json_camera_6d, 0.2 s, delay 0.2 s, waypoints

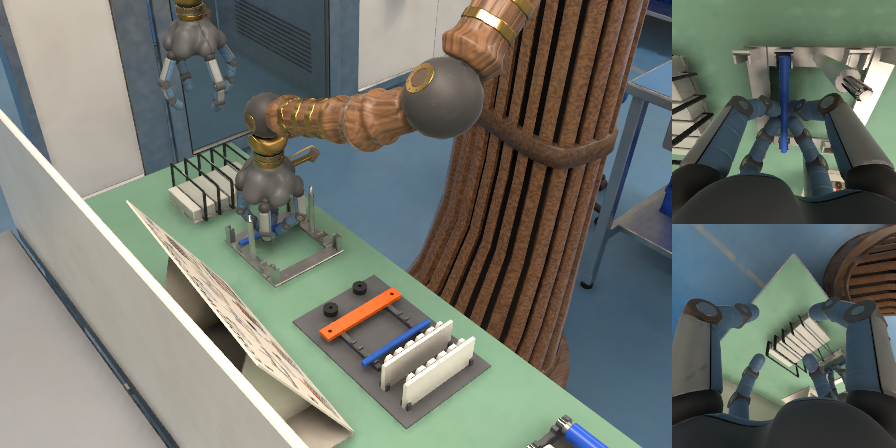R -301 -291 1575, 1 79 61, 63 47 -61, 99, tips 0 -59 179, 59 0 179, 0 59 179, -59 0 179. L -135 9 1454, -4 73 69, 99 10 -5, 16, tips 0 19 176, 17 -1 176, 1 -17 176, -17 1 176. Base. Camera 928, 0 -79 -62
{"right": {"position": [-0.301, -0.291, 1.575], "rotation": [0.773, -0.394, 0.497, 0.634, 0.471, -0.613], "gripper": 0.099, "thumb": [0.000, -0.059, 0.179], "index": [0.059, 0.000, 0.179], "middle": [0.000, 0.059, 0.179], "ring": [-0.059, 0.000, 0.179]}, "left": {"position": [-0.135, 0.009, 1.454], "rotation": [0.106, -0.681, 0.725, 0.993, 0.103, -0.049], "gripper": 0.016, "thumb": [0.000, 0.019, 0.176], "index": [0.017, -0.001, 0.176], "middle": [0.001, -0.017, 0.176], "ring": [-0.017, 0.001, 0.176]}, "base": [0.000, 0.000, 0.000]}

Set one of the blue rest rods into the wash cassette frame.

{"right": {"position": [-0.301, -0.291, 1.575], "rotation": [0.764, -0.394, 0.511, 0.645, 0.467, -0.604], "gripper": 0.100, "thumb": [0.000, -0.060, 0.179], "index": [0.059, 0.000, 0.179], "middle": [0.000, 0.060, 0.179], "ring": [-0.060, 0.000, 0.179]}, "left": {"position": [-0.135, 0.015, 1.459], "rotation": [0.106, -0.681, 0.725, 0.993, 0.105, -0.047], "gripper": 0.000, "thumb": [0.001, 0.011, 0.172], "index": [0.007, 0.007, 0.170], "middle": [-0.003, -0.008, 0.171], "ring": [-0.007, -0.003, 0.171]}, "base": [0.000, 0.000, 0.000]}
